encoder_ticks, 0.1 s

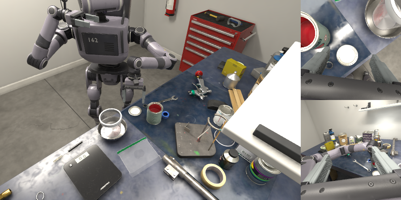R joints 73 17 -22 139 -105 74 31, 269 2 1323, 24 97 -7, 97 -24 5, 94. L joints 73 43 -60 100 -116 97 46, 526 237 1007, 34 0 -94, -4 -100 -2, 94. Torso joints 391. Camera 1216 273 1668, -72 6 -69, 1 100 7
2878,2238,1803,3628,851,2891,2405,94,2875,2534,1361,3183,733,3147,2570,94,391

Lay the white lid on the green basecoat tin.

2878,2239,1803,3628,850,2891,2405,94,2821,2558,1349,3198,710,3103,2586,94,391
